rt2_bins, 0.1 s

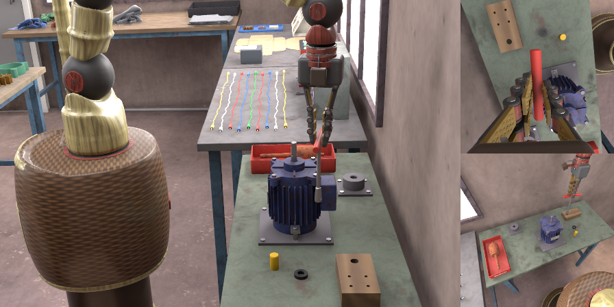R 536 -306 321, -1 1 -100, -90 43 2, 13. Base. Camera 153 -1464 796, 14 91 -39, 98 -18 -5

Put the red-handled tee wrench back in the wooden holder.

0 136 115 118 128 128 134 255 128 128 128
